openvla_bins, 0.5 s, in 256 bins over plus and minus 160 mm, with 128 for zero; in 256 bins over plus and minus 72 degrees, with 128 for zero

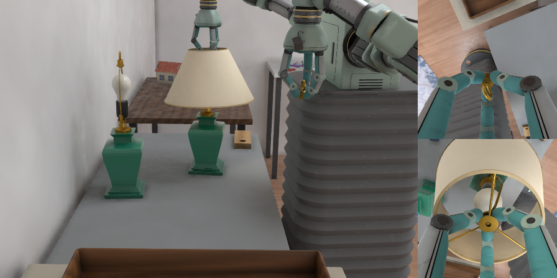R -5 -303 1840, -2 96 29, 99 6 -13, 18, tips 0 -16 146, 15 8 146, -16 9 146. L 207 -104 1161, -1 96 29, -99 4 -16, 11, tips 0 13 146, 11 -7 146, -13 -8 146. Base. Camera 1421, 1 -95 -30

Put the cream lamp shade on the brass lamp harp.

128 129 128 128 128 128 42 128 125 128 131 129 128 126 130 128 128 128 128 128 128 128 0 128 128 128 128 128 128 128 128 128 128 128 128
